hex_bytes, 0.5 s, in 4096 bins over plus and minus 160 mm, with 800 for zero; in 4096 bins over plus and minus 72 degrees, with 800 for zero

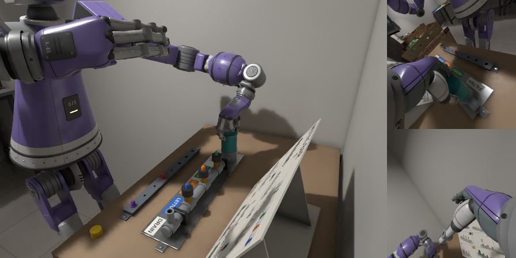R -101 40 424, 51 24 83, 85 -30 -43, 96, tips 15 -12 123, 21 106 124, 4 106 125, -13 107 122. L 111 391 798, -1 100 0, 78 1 62, 49, tips 12 -14 124, 24 -78 126, 6 -78 125, -11 -43 56. Base. Camera 1356, -2 42 91, 100 4 0

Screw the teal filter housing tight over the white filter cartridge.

8008008008008008000008008008008008008008008008008008008008008008007FF7F68156C78219008248127608147FE75781D800800800800800800
